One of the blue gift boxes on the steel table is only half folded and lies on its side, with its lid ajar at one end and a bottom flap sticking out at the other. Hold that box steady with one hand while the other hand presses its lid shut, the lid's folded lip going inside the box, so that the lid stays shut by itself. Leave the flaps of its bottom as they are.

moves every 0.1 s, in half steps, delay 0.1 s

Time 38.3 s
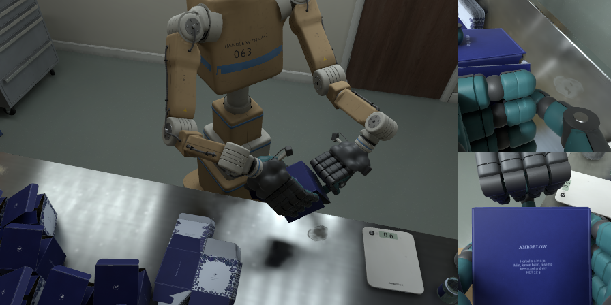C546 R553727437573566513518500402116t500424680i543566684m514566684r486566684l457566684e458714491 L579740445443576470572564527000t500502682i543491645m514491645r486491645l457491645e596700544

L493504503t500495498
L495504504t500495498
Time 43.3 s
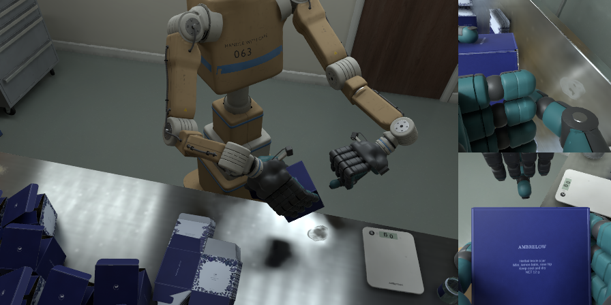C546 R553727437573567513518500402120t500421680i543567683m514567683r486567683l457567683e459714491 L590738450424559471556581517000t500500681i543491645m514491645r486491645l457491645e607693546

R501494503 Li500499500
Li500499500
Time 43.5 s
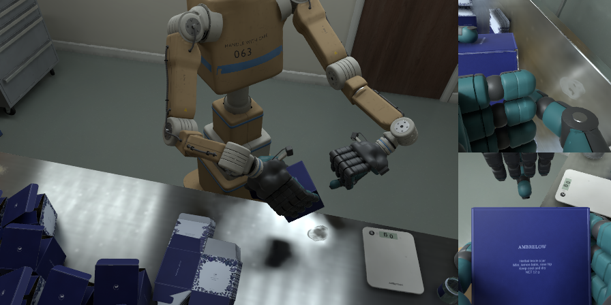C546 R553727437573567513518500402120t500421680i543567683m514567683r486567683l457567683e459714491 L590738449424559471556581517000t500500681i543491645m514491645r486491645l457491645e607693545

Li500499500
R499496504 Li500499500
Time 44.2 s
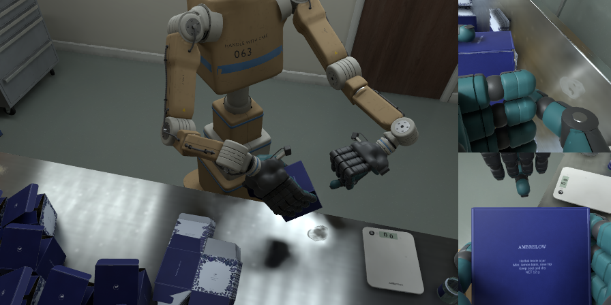C546 R550726437573567510512501401120t500421680i543567683m514567683r486567683l457567683e455714491 L591738449424559471556581517000t500500681i543491645m514491645r486491645l457491645e608693545

R419486495507542507500 L509492511500500500500i500499500
R410486494507546507500 L511492512i500499500
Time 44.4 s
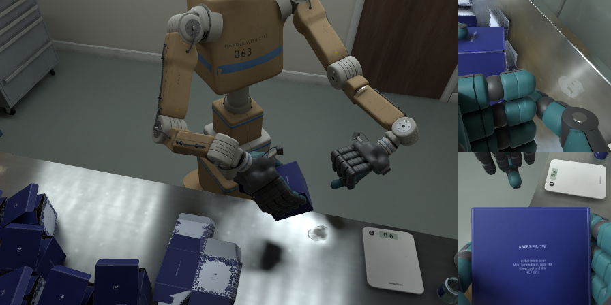C546 R543725436573569502499504400120t500421680i543567683m514567683r486567683l457567683e447714493 L592738450424559471556581517000t500500681i543491645m514491645r486491645l457491645e608692545

R404486492508546506500 L512492511i500499500
R402490491508546506500 L513492509i500499500
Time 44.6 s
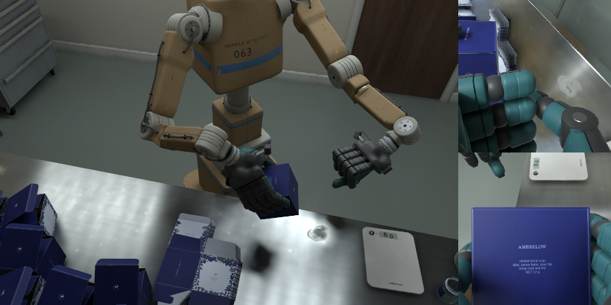C546 R533724435570571491481506402120t500421680i543567683m514567683r486567683l457567683e435712496 L593738450424559471556581517000t500500681i543491645m514491645r486491645l457491645e609691545

R402492491508546506500 L513492509i500499500
R402496491509546508500 L514490512i500499500
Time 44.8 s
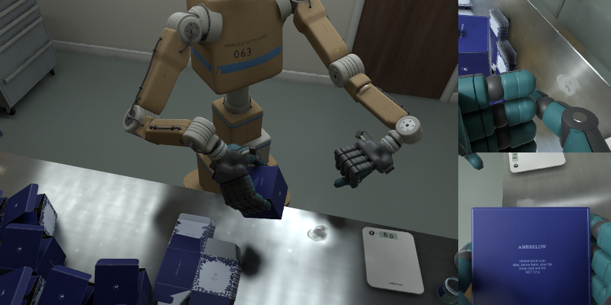C546 R522723433566573481463509407120t500421680i543567683m514567683r486567683l457567683e423708499 L595737450424559472556581517000t500500681i543491645m514491645r486491645l457491645e610689545

R403498489509544508500 L514490512i500499500
R403498489508544506500 L512492511i500499500
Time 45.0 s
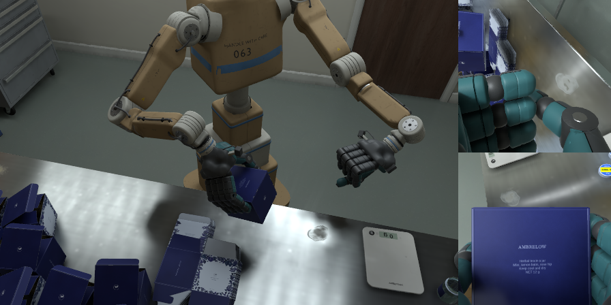C546 R511723432559576472447511416120t500421680i543567683m514567683r486567683l457567683e412700501 L596737451424559471556581517000t500500681i543491645m514491645r486491645l457491645e611688545

R401500488507544507500 L510490510i500499500
R401502488507544507500 L511490512i500499500
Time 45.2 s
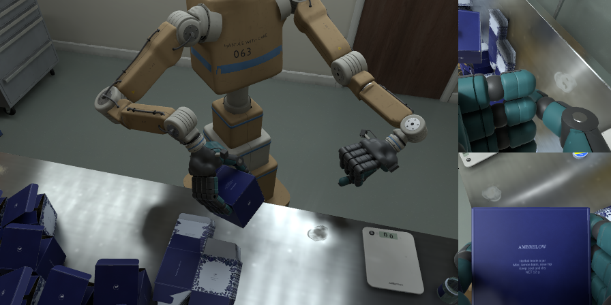C546 R500724431552578466433512426120t500421680i543567683m514567683r486567683l457567683e402691504 L598736451424559472556581517000t500500681i543491645m514491645r486491645l457491645e612686544

R404504488507544507500 L512488511500500500500i500499500
R401506488507544507500 L512488511i500499500
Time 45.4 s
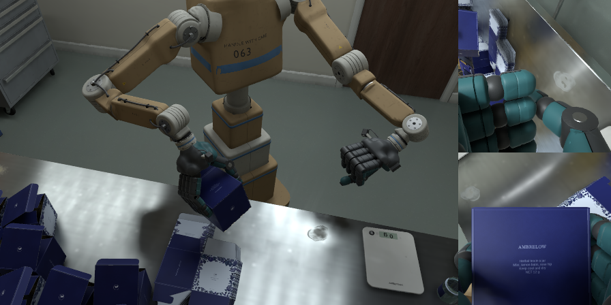C546 R489724429544580460422512439120t500421680i543567683m514567683r486567683l457567683e395681507 L599736451424559472556581517000t500500681i543491645m514491645r486491645l457491645e612685544

R403508487507546507500 L509488511i500499500
R404512488509548508500 L508488513i500499500
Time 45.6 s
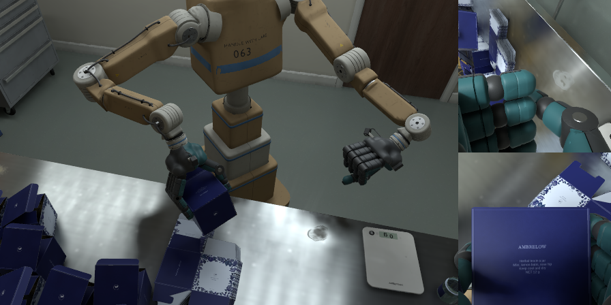C546 R479726427535583456412512454120t500421680i543567683m514567683r486567683l457567683e390671509 L601735451424559472556581517000t500500681i543491645m514491645r486491645l457491645e613682543

R404514488509548508500 L511488512i500499500
R404516488509548508500 L511488512i500499500
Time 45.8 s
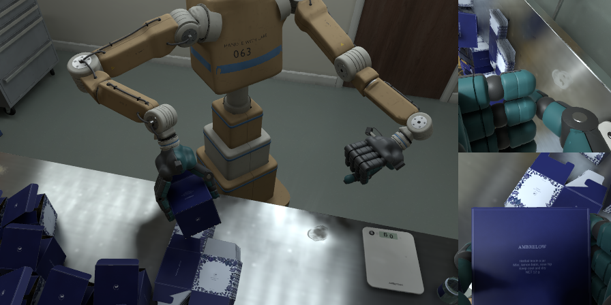C546 R468728425524585453405511471120t500421680i543567683m514567683r486567683l457567683e388664510 L602734452424559472556581517000t500500681i543491645m514491645r486491645l457491645e614682543

R404520488509550511500 L508486513i500499500
R407524487509554511500 L508484513i500499500e495424468
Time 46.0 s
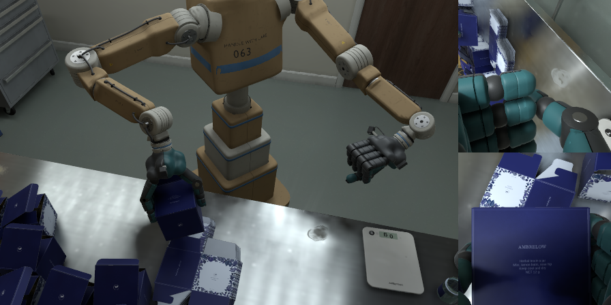C546 R458730423513587453401509489120t500421680i543567683m514567683r486567683l457567683e387661510 L604734452424558472556581517000t500500681i543491645m514491645r486491645l457491645e614679542

R414528487509554508500 L507484515i500499500
R420532486510554510500 L504480515i500500499e505510506
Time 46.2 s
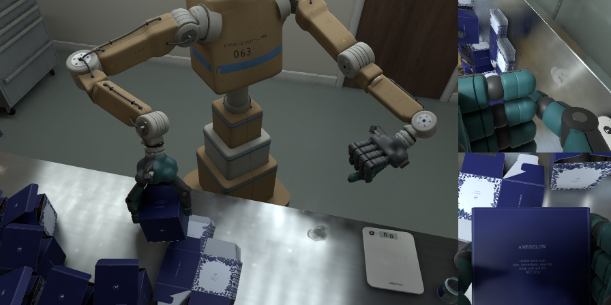C546 R447733421501589455401506510120t500421680i543567683m514567683r486567683l457567683e388665510 L606733452424558472556581517000t500500681i543491645m514491645r486491645l457491645e614673540

R426540488509546508500 L505488518i500501500e512562525
R433546488507534507500 L505490521i500501500
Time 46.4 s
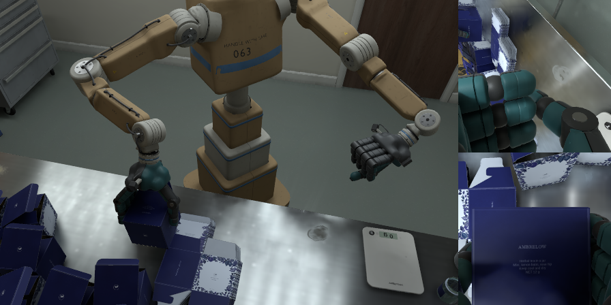C546 R437737419489591460405502530120t500421680i543567683m514567683r486567683l457567683e390673509 L607731452424559471556581517000t500500681i543491645m514491645r486491645l457491645e615671540

R439550490504520505500 L504482515i500499500
R452554492501508503500 L499486516i500499500
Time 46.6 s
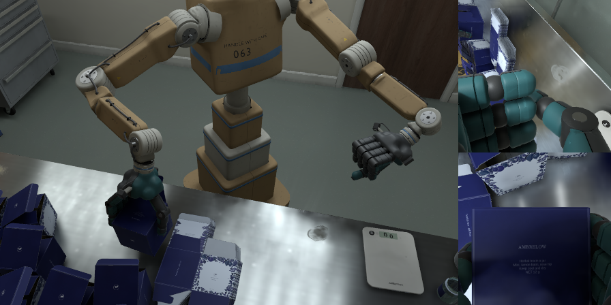C546 R430742417482592464410499543120t500421680i543567683m514567683r486567683l457567683e393679509 L608730452424559472556581517000t500500681i543491645m514491645r486491645l457491645e616675542

R467552495 L497486515i500499500
R482544498 L500490514i500499500
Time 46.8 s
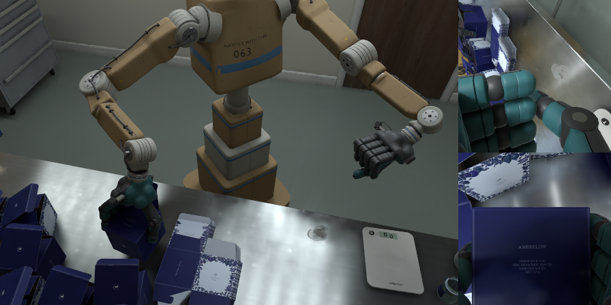C546 R424749416480592466411498546120t500421680i543567683m514567683r486567683l457567683e394683510 L609729453424559472556581517000t500500681i543491645m514491645r486491645l457491645e616675542

R496530499 L499490512i500499500
R499516502 Li500499500
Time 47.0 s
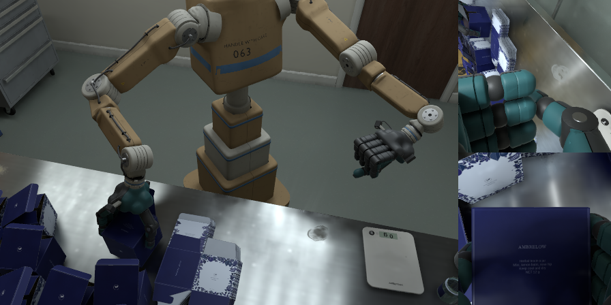C546 R421754415480592466411498546120t500421680i543567683m514567683r486567683l457567683e395687511 L609728453424559472556581517000t500500681i543491645m514491645r486491645l457491645e617675542

R499506504 Li500499500
R498502506 Li500499500
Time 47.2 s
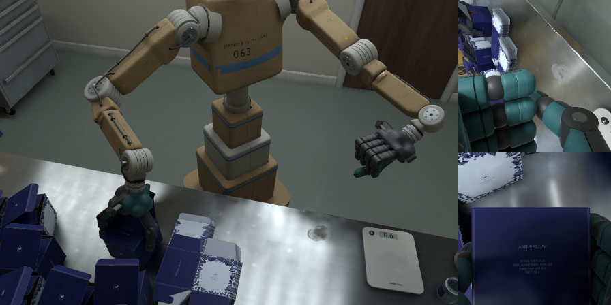C546 R421757415480592466411498546120t500421680i543567683m514567683r486567683l457567683e396690512 L609728453424559472556581517000t500500681i543491645m514491645r486491645l457491645e617674542

R498500506 Li500499500
R498500503 Li500499500
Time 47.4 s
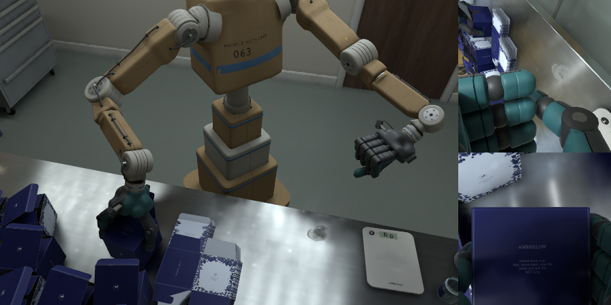C546 R421758415480592465411498546120t500421680i543567683m514567683r486567683l457567683e395690512 L609728453424559472556581517000t500500681i543491645m514491645r486491645l457491645e617674542

R497500505 Li500499500
R497502505 Li500499500
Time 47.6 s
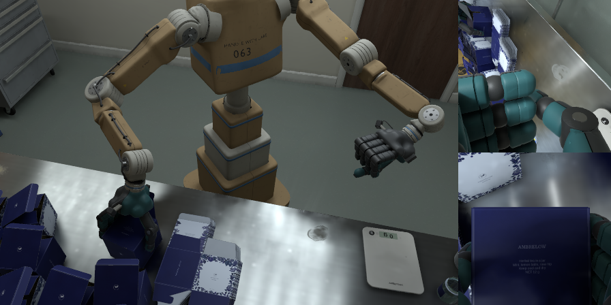C546 R421758415480592465411498546120t500421680i543567683m514567683r486567683l457567683e395690512 L609728453424559472556581517000t500500681i543491645m514491645r486491645l457491645e617674542

R497500505 Li500499500
Li500499500
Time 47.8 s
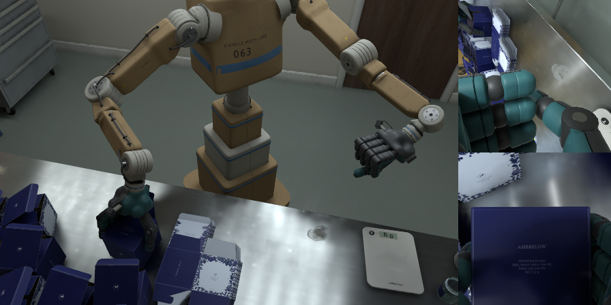C546 R421758415480592465411498546120t500421680i543567683m514567683r486567683l457567683e395690512 L609728453424559472556581517000t500500681i543491645m514491645r486491645l457491645e617674542

Li500499500
Li500499500
Li500499500
Li500499500
Li500499500
Li500499500
Li500499500
Li500499500
Li500499500
Li500499500
Rt500502500l500499500 Li500499500
R497500505t500501500i500499500m500499500r500499500 Li500499500
R495498507t500499500i500501500m500501500r500501500l500501500 Li500499500
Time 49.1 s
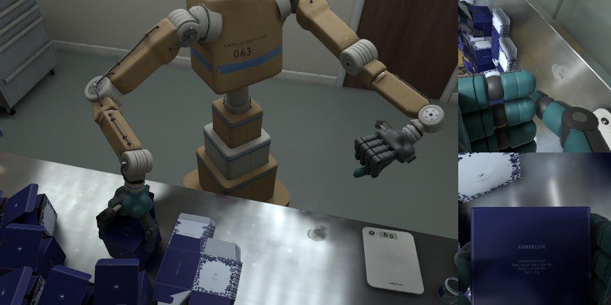C546 R420758415480592465411498546121t500420680i543567683m514567683r486567683l457567683e395690512 L609728453424559472556581517000t500500681i543491645m514491645r486491645l457491645e617674542

Rt500499500i500502500m500502500r500502500l500502500 L495494511i500499500
R497492505t500498500i500503500m500503500r500503500l500503500 Li500499500
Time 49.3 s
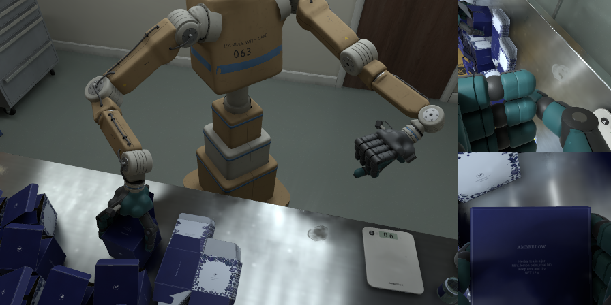C546 R420758415480592465411498546121t500420680i543567683m514567683r486567683l457567683e395690513 L609728453424559472556581517000t500500681i543491645m514491645r486491645l457491645e617674542

R498486503t500497500i500503500m500503500r500503500l500503500 Li500499500
R498480503t500495500i500507500m500507500r500507500l500507500 Li500499500
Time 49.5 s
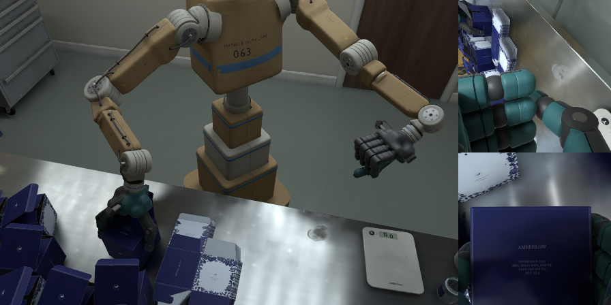C546 R420758416480592465411498546123t500419680i543568683m514568683r486568683l457568683e395689513 L609728453424559472556581517000t500500681i543491645m514491645r486491645l457491645e617674542

R501472503t500490500i500513500m500513500r500513500l500513500 L495494511i500499500
R501460503t500486500i500517500m500517500r500517500l500517500 Li500499500
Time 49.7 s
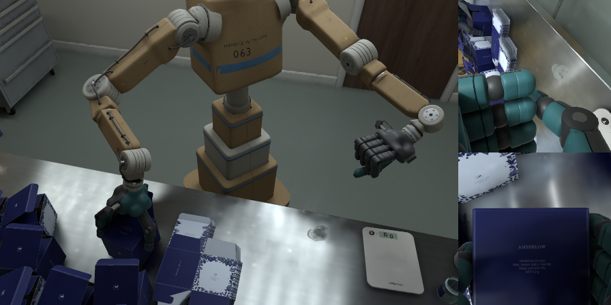C546 R419757416480592465411498546128t500417679i543571683m514571683r486571683l457571683e394688513 L609728453424559472556581517000t500500681i543491645m514491645r486491645l457491645e617674542

R499444502t500489500i500513501m500513501r500513501l500513501 Li500499500
R498430499t500494500 Li500499500
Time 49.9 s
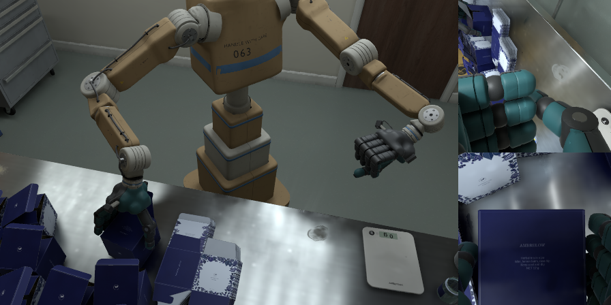C546 R420753416480592465411498546145t500410680i543581683m514581683r486581683l457581683e393684512 L609728453424559472556581517000t500500681i543491645m514491645r486491645l457491645e617674542

R498416496t500498501i500506501m500506501r500506501l500506501 Li500499500
R496408492i500506500m500506500r500506500l500506500 Li500499500
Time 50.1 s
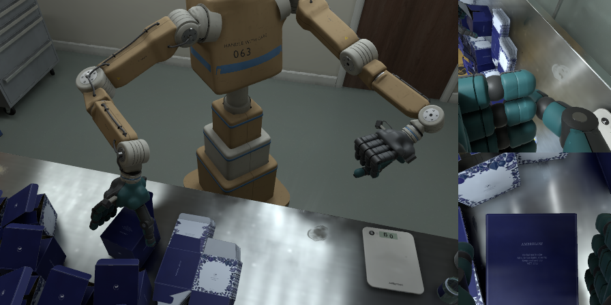C546 R420746415480592465411498546156t500404679i543588684m514588684r486588684l457588684e391678511 L609728453424559472556581517000t500500681i543491645m514491645r486491645l457491645e617674542

R493404488496492502500 Li500499500
R492408483492486504500i500502499m500502499r500502499l500502499 Li500499500
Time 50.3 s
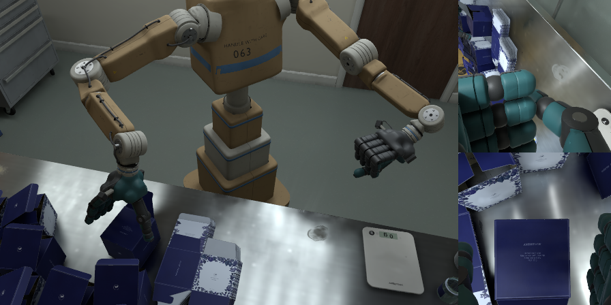C546 R419737414480592465411498546156t500403680i543591684m514591684r486591684l457591684e389668509 L609728453424559472556581517000t500500681i543491645m514491645r486491645l457491645e617674542

R491426484495488504500 Li500499500
R492446487496490502500 Li500499500
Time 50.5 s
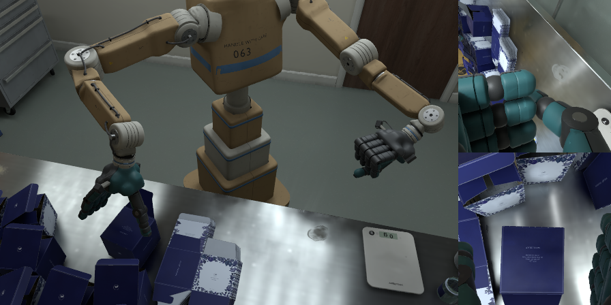C546 R419727412480590462409497542156t500403680i543593684m514593684r486593684l457593684e388656508 L609728453424559472556581517000t500500681i543491645m514491645r486491645l457491645e617674542

R495470494496494502500 Li500499500
Li500499500
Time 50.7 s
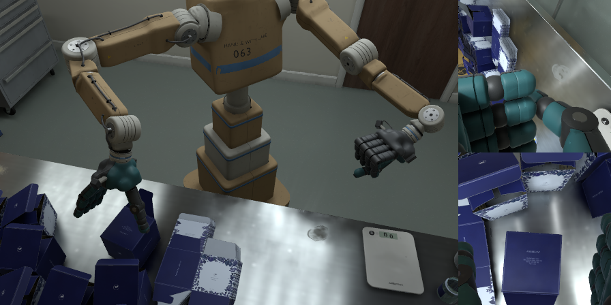C546 R418721410481590460408497538156t500403680i543593683m514593683r486593683l457593683e389650508 L609728453424559472556581517000t500500681i543491645m514491645r486491645l457491645e617674542

R498494506 Li500499500
Li500499500
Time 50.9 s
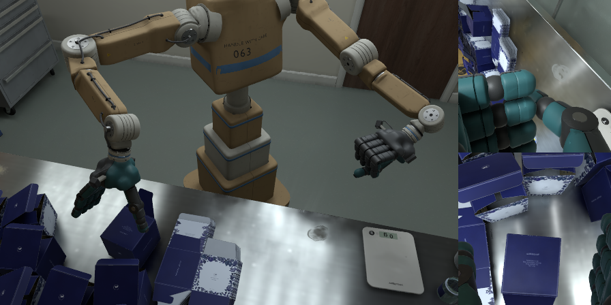C546 R418721409480589459407496537156t500403680i543593683m514593683r486593683l457593683e389649508 L609728453424559472556581517000t500500681i543491645m514491645r486491645l457491645e617674542

Li500499500
Li500499500
R494492508 Li500499500
R493492510 Li500499500
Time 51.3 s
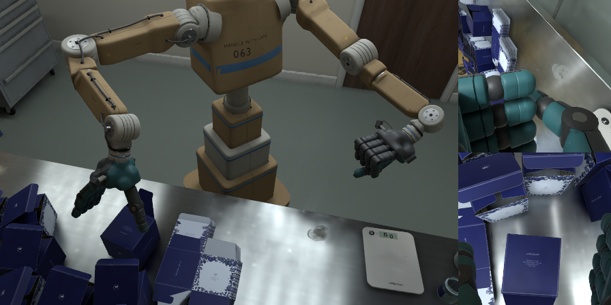C546 R418721409480589459407497537156t500403680i543593683m514593683r486593683l457593683e389649508 L609728453424559472556581517000t500500681i543491645m514491645r486491645l457491645e617674542

Li500499500
Li500499500
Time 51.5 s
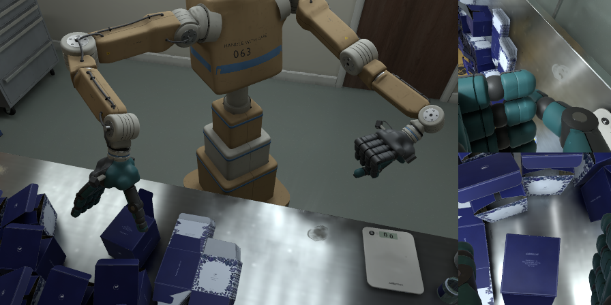C546 R418720410480589459407497538156t500403680i543593683m514593683r486593683l457593683e389647508 L609728453424559472556581517000t500500681i543491645m514491645r486491645l457491645e617674542

Li500499500
Li500499500
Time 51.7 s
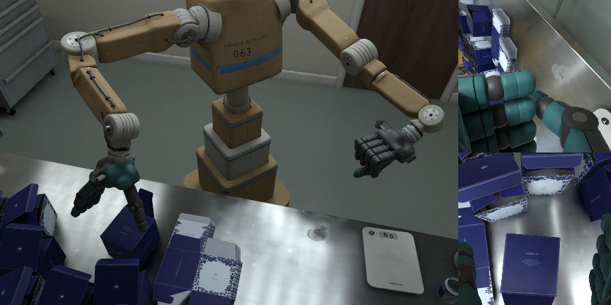C546 R418720410480589459407497538156t500403680i543593683m514593683r486593683l457593683e389647508 L609728453424559472556581517000t500500681i543491645m514491645r486491645l457491645e617674542

Li500499500
Li500499500
